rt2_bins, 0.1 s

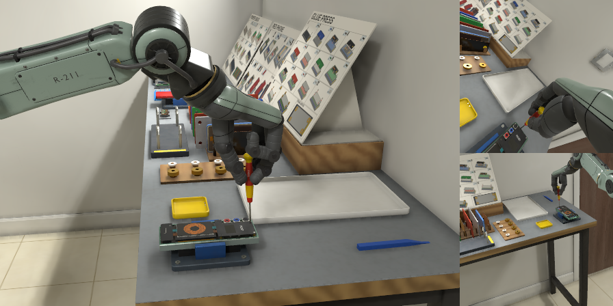R 630 -212 133, 9 0 -100, 99 -5 9, 1, tips 22 45 148, 31 67 150, 8 63 149, -14 51 69. Base. Camera 245 -787 425, 49 80 -35, 85 -52 0

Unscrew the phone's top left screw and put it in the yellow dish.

0 128 127 127 128 128 152 255 128 128 128 128 128 128 128 128 128 128 128 128 128 128 128
